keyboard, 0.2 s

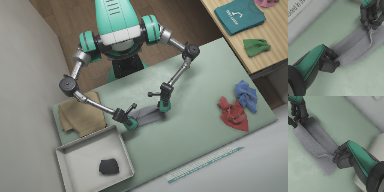R -95 1170 181, -3 93 37, 62 31 -72, 2, tips 16 43 122, 21 60 125, 5 60 125, -13 54 121, -28 56 109. L 80 1168 268, -20 96 19, -17 -22 96, 3, tips 18 -42 122, 21 -61 126, 4 -59 125, -12 -53 122, -28 -55 109. Base. Camera 1206, -2 96 29, 100 2 0

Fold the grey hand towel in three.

R> d1 f1 s3 k2 e1 x2 thumb -2 -9 6 index 1 5 3 middle 0 3 2 ring 0 3 0 little 0 3 0 L> d4 f3 s7 i2 e1 j1 x3 thumb -1 9 6 index 0 -5 2 middle 0 -3 2 ring 0 -2 0 little 0 -3 0
